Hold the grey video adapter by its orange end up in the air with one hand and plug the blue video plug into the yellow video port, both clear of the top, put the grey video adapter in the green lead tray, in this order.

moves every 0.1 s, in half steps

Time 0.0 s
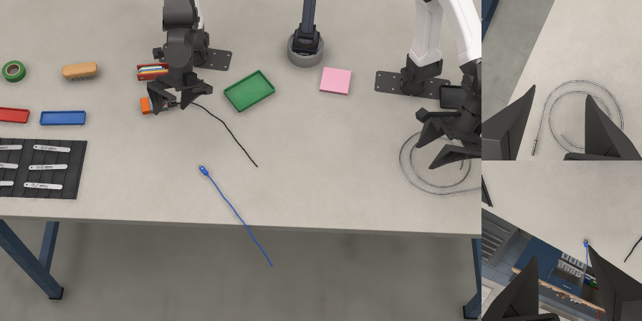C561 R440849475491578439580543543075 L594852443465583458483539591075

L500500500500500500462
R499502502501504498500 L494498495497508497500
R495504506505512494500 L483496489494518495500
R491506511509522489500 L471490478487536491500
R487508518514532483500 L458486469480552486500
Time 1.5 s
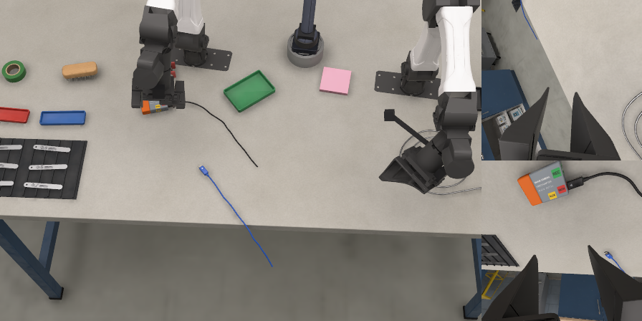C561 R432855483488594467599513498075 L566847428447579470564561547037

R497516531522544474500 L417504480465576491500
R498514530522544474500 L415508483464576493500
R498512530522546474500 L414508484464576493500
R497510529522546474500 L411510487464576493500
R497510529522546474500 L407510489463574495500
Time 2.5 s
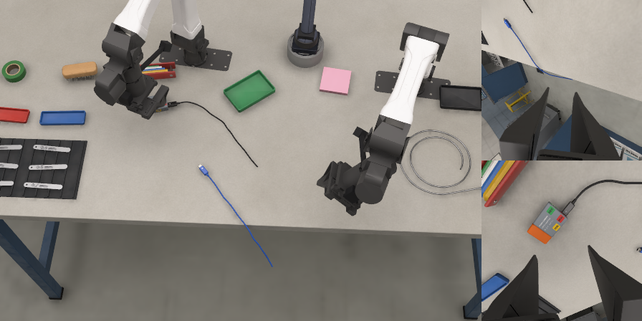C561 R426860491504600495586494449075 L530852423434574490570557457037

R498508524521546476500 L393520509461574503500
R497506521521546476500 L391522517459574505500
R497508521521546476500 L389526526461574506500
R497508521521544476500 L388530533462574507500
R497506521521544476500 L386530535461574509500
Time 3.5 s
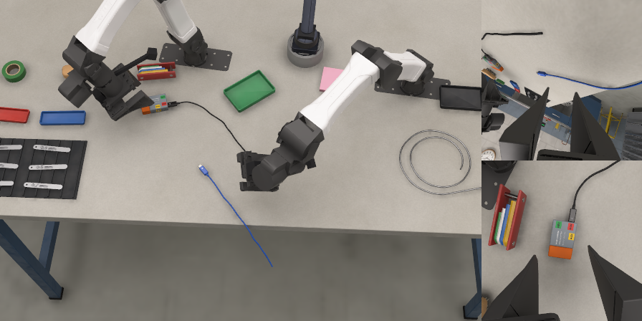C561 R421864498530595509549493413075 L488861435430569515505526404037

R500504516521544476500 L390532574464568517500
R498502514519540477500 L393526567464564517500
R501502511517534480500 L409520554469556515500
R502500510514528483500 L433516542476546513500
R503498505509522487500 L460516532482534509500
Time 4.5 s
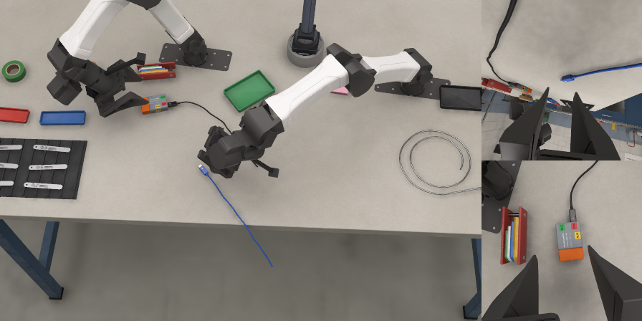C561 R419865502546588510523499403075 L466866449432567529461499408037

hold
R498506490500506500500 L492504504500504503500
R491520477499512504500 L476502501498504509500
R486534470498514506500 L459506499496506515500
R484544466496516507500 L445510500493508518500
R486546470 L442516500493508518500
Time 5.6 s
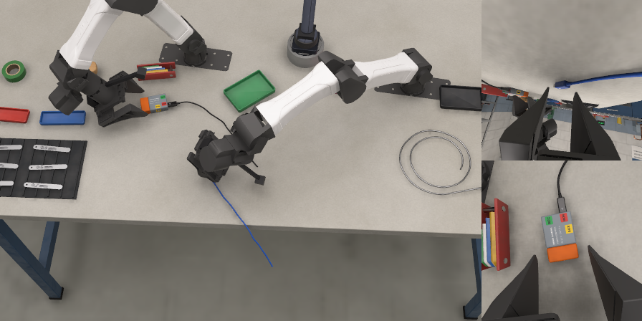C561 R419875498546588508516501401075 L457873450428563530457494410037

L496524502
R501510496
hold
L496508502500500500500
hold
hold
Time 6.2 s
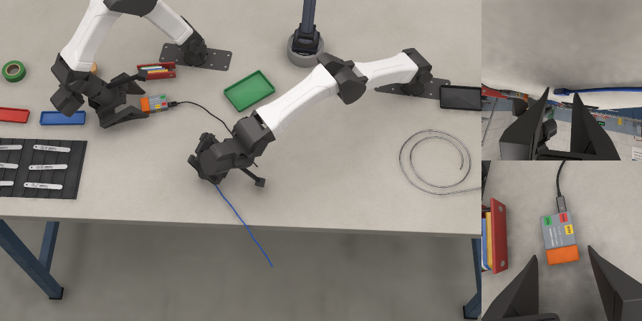C561 R419876498546588508516501401075 L457875450428563531457495410037

R500504494498502499460 L496508502500500500463
R501504496498502499460
R500502494498502499460
R498502496499502502460
R498502496499502502490
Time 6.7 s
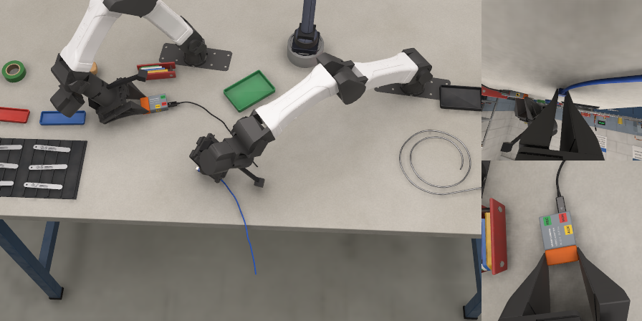C561 R419876498547588508515501401044 L457875450428562531457494410011

R498502496499502502490
R498502496499502502490
hold
hold
hold
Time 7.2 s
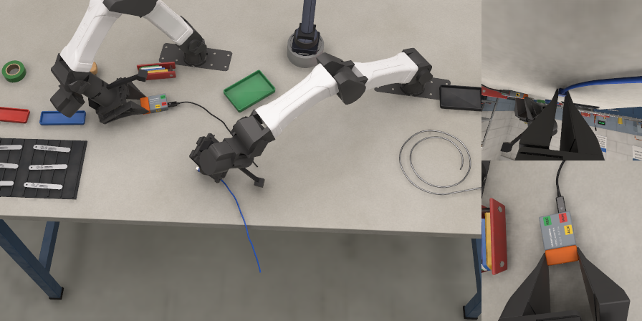C561 R419876498547588508515501401044 L457875450428562531457494410011

hold
hold
hold
hold
hold
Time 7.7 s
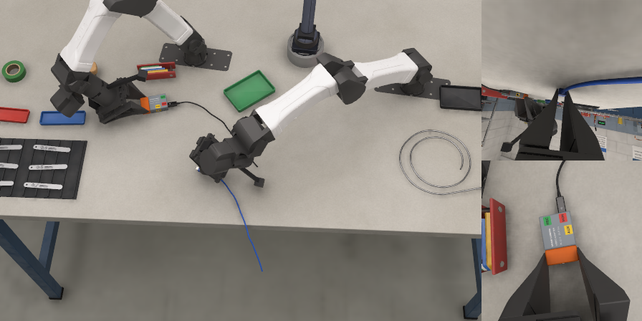C561 R419876498547588508515501401044 L457875450428562531457494410011

hold
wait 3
R502478504 L508488499
R512452510497500500500 L520468501
R540428508494492500500 L543444505497500497500
R579416506493484496500 L565426516494502495500
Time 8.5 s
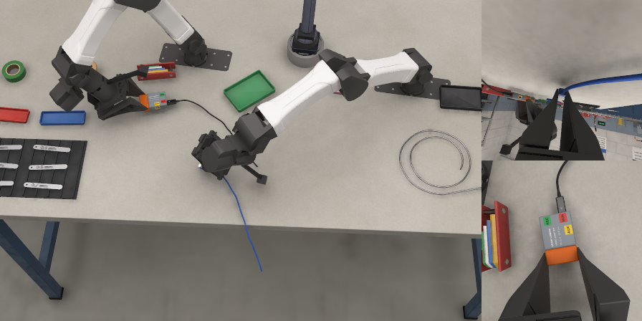C561 R420871498543590506517498401044 L460871450428563530457495410011

R613424496488474492500 L584426524488506492500
R638440483485468490500 L600440530483508489500
R648456474481466489500 L611454534480510486500
R652468466479466490500 L619464533477510483500
R649474461478470492500 L619466530476510485500
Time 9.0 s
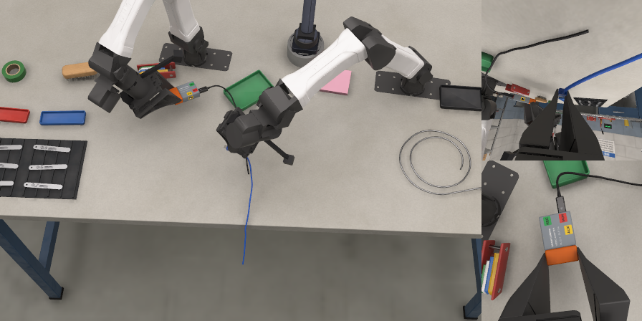C561 R444862496543590508541488410044 L478859457433569528453491412011

R644478454477472493500 L616468527475510484500
R639480448475474495500 L614468526475510484500
R640478443474474494500 L616470527475510484500
R640476443474474494500 L619468530475510484500
R640474443474474494500 L620468531476510482500
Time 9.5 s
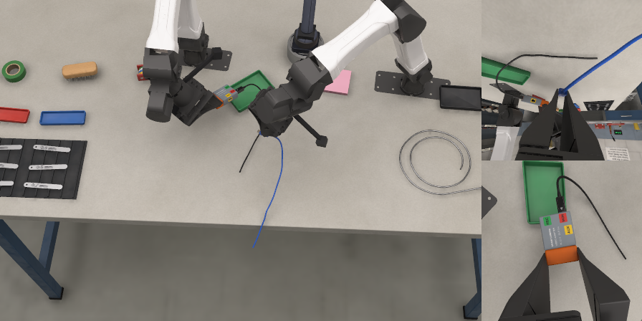C561 R471858489543590506562476425044 L498852464440577522448483416011

R640472443474474494500 L620468531476510482500
R642470444477474493500 L619468530476510482500
R635474449478476495500 L619472533477510481500
R624478453481478494500 L612476535477510481500
R599484461485482496500 L585486536481508482500
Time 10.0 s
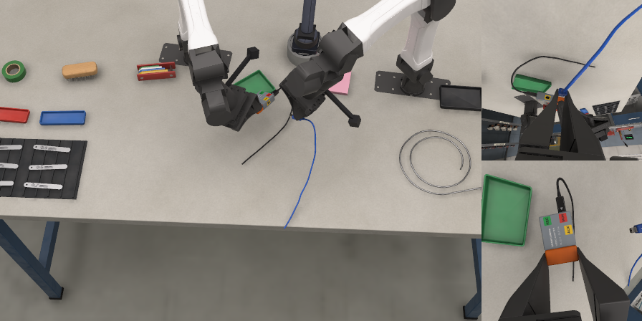C561 R496853481545589503575464445044 L518845470447584514442476422011

R575488467487488497500 L555498537485506484500
R549494476 L524506531
R530496483494498500500 L503510521494502492500
L497508510
L495506503
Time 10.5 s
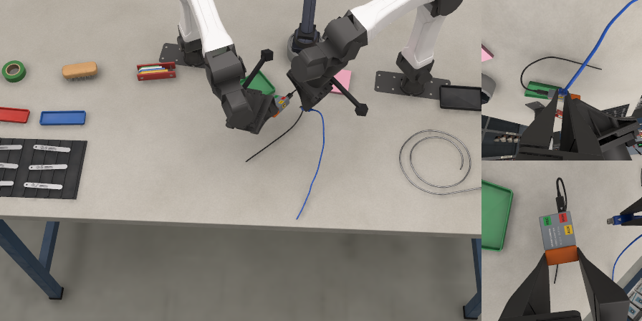C561 R504852478545589501578461450044 L521845476452587512438476425011

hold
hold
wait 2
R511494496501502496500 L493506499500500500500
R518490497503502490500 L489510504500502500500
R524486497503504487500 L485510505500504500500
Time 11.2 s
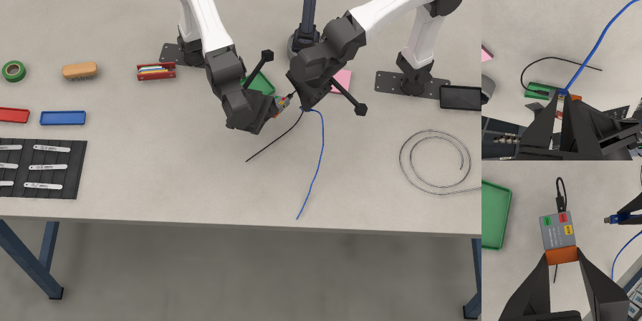C561 R504852477545589501578461450044 L521846476453588512438477425011

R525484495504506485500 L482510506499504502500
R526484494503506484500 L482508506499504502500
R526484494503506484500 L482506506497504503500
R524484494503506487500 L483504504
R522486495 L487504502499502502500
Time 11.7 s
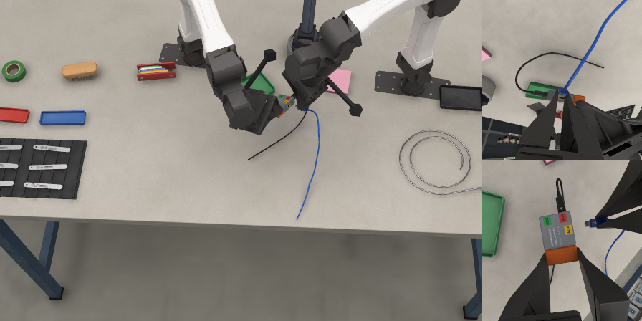C561 R507850477551586501574457448044 L519847478453588513435477427011

R517490496502504491500
hold
L494500498499500502500
hold
hold
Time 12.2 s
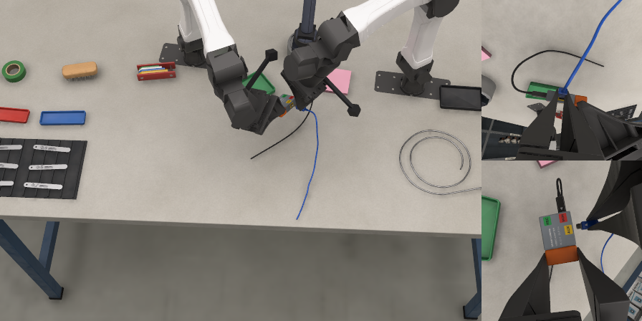C561 R508850477552585501573456447044 L518848478454588514435477428011

R505498504506506500500
R501502508510510503500
R502504510513512506500
R502504510513514506500
R502502507512512508500
R502502504509510505500
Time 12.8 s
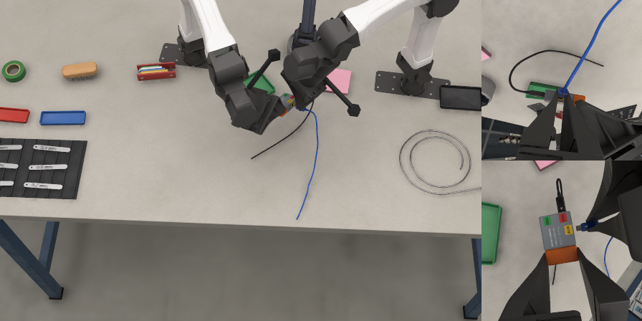C561 R509850477551586502571460442044 L518848478454588514435477428011

R500502503507508504500
hold
hold
R504498501507508501500
R508498499508512499500
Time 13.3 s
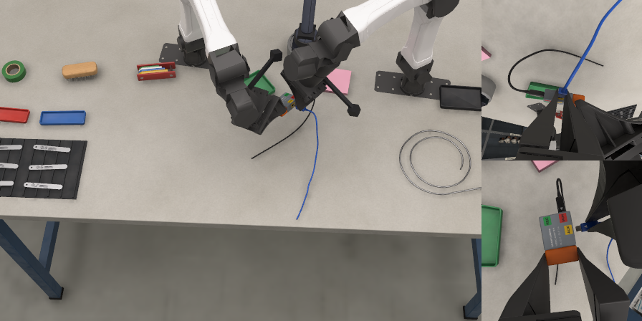C561 R509850478550587502570461440044 L518848478454588514435477428011

R508496496 L494498498
R510494495507510498500 L493498499500500503500
R512490489502508494500 L486496504502502507500
R518484481498508490500 L478492510505504512500
R527478471493510484500 L469488518510508516500
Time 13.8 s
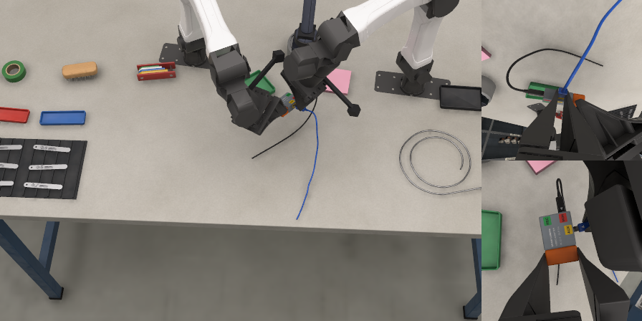C561 R510850477550587503567463436044 L518848478454588513435477428011

R535472462490510478500 L461484524512510520500
R536470460 L461484524
L461484524
R535472462487508478500 L461484524513510519500
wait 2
R543468458484508476500 L455484535515516523500
R553462453479506472500 L446482546518522526500
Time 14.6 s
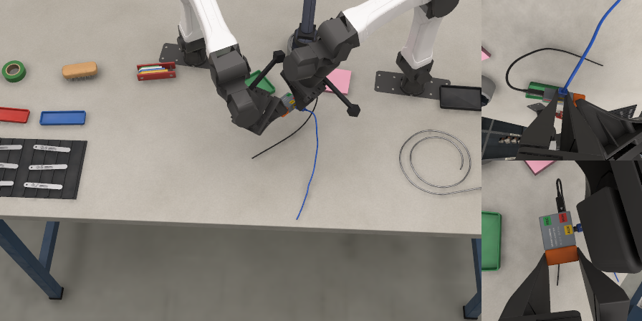C561 R510849477550586502566463435044 L517848479453587514435477428011

R562454445476506466500 L434480559521528531500
R573442433471508460500 L422476567526532538500
R580430421466510453500 L412468575531534544500
R589416410463512445500 L404460579534536550500
R593408403461514438500 L400454583537536555500
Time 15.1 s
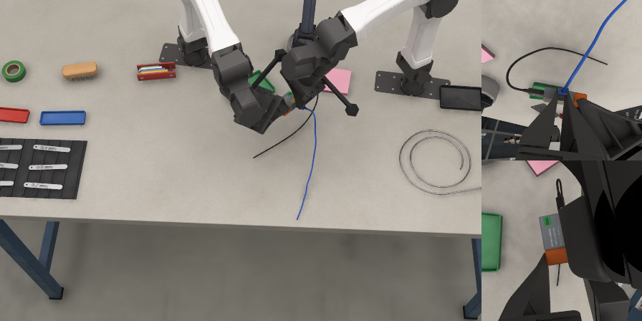C561 R511849478550587502568463437044 L517849481454587516432478430011

R594402399461514435500 L398448584539536556500
R593404400462514436500
R590408403462514439500 L403450577537534552500
R580422415467512449500 L415458567532528546500
R565440429472510458500 L428468551526524538500
R551456443478508468500 L442476540521518531500
R536470460484506476500 L457482526515512523500
R521486476489502485500 L474488515508508515500
R505498494495500496500 L490492502502504507500
R490508512502496504500 L504498493496500499500
R477516527507492511500 L516500485491496492500
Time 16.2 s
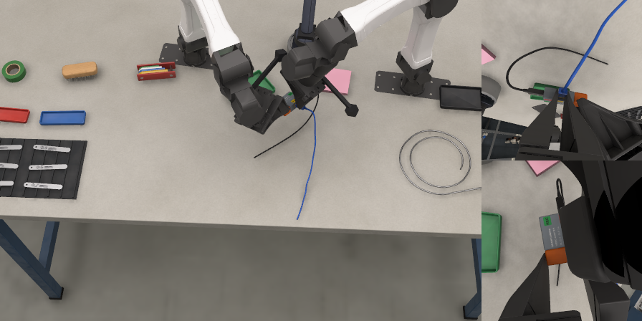C561 R511850478550587503568463437044 L518849480456588516431478431011

R473516532508492515500 L518502481489496491500
hold
R484508515504496508500 L503498490494498498500
R494500500500498503500 L491496498497502503500
R497500497499498502500 L490496499499502504500
R498500499499498502500 L490496499
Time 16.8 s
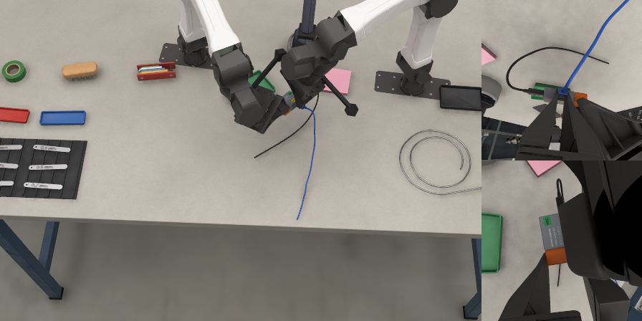C561 R511850479549587504569464437044 L518849480456588516431478431011

hold
hold
L493496496497500503511
hold
hold
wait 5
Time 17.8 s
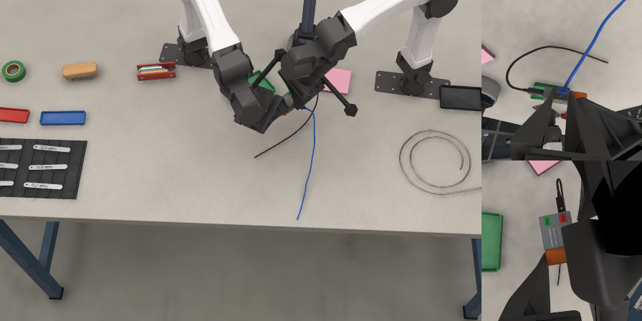C561 R511850479549587503569464437044 L518849480456588516431478431022

L504488493
L517470483
R490504512503502500500 L539456473496506502500
R474510528509506502500 L569450465491516498500
R452516551516512503500 L592462463484530494515
R432520571521516503500 L601482468481540489500
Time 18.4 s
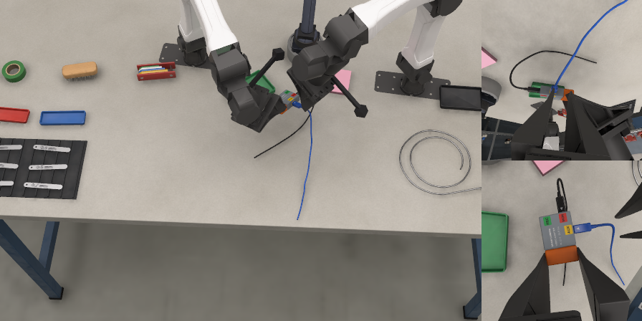C561 R508852481548588504568466435044 L524842474453588512432473432024

R418524588529522503500 L603502472478548486500
R411526598533524502500 L600514472476554485500
R410528602536524501500 L590516474475552486500
R410532602535522499500 L575514477475548489500
R426538590530518499500 L555510484481540492500
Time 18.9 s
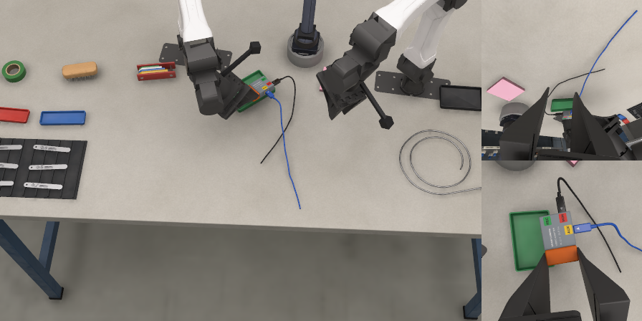C561 R490858496546588512556481419044 L541843468462592510417471453037

R453544565521510497500
R478538539
R494526516
L504500501
hold
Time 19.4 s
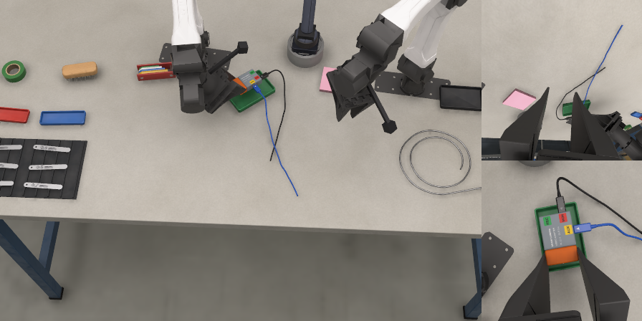C561 R483865505546587519552491415044 L545843467465593509412470464037

hold
hold
R498512487496498499500 L504500501498502499500
R491526479492498501500
R490536478
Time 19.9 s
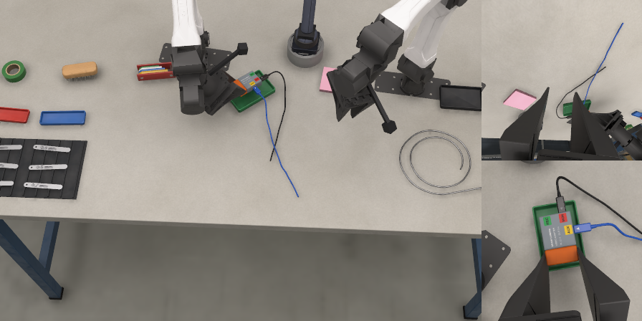C561 R483866504546587518552490415044 L545843467465593509411470465037

R489542482493500502500
R491540489496498502500
R493536496499498502500
R494528500500498500500
R496522505500498500500
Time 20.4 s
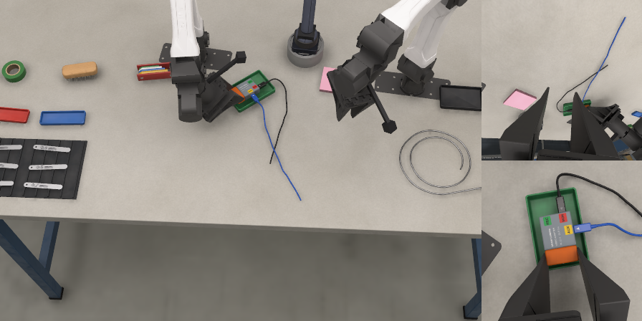C561 R482873503545587518552490415044 L545843467465593509411470465037

R497514503500498500500
hold
hold
hold
R496506499497498503510
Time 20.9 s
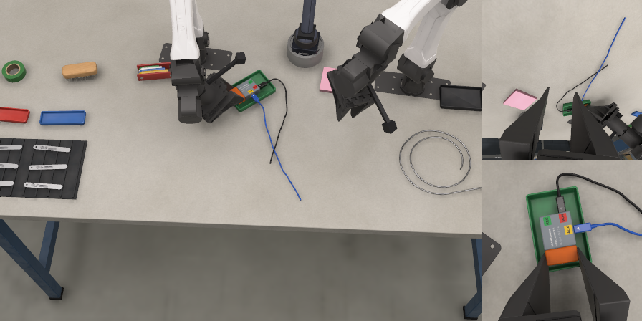C561 R482874504547586519552491415044 L545843467465593509411470465037

R496506499497498503509
hold
hold
R494498498
R494486498
R493466499
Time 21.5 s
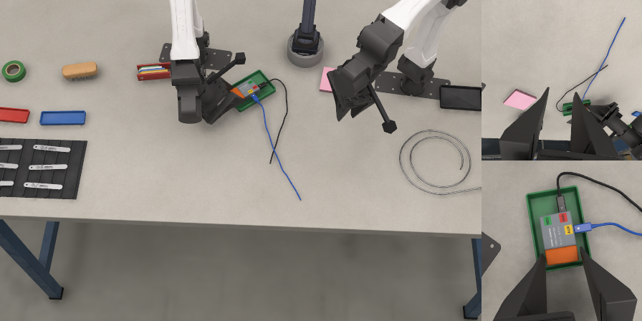C561 R482874503546587518552490415053 L545843467465593509411470465037

R493446502
R492424506
R491402511
R490394515
R488398521
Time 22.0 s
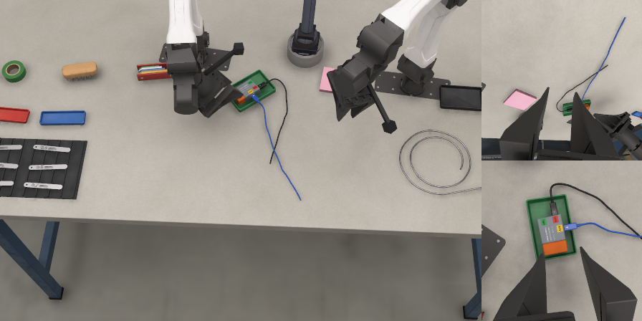C561 R481860500546588513551485416053 L545843467465593509411470465037

R488420527
hold
R494474526
hold
hold
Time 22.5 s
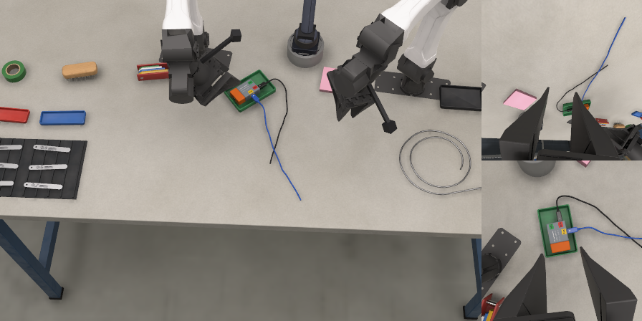C561 R480851502546587517552489415053 L545843467465593509411470465037

hold
hold
hold
hold
hold
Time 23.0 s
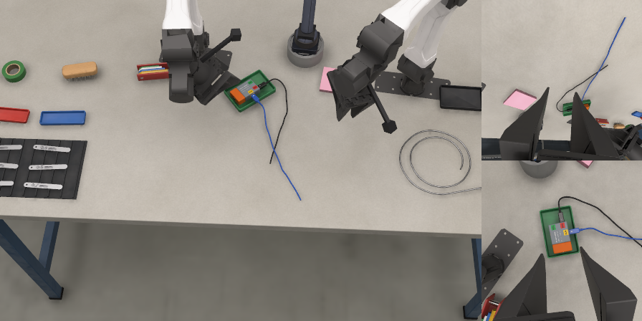C561 R480850503546587518552490415053 L545843467465593509411470465037

hold
hold
hold
hold
hold
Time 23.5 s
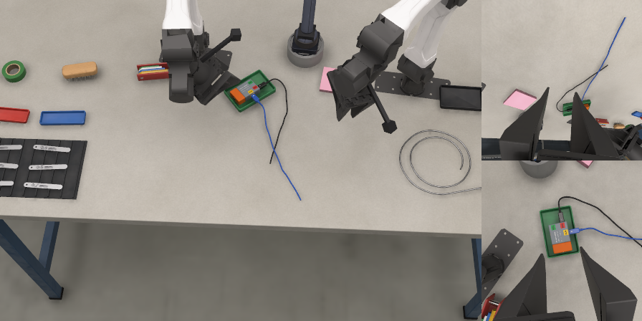C561 R480850503546587518552490415053 L545843467465593509411470465037

done
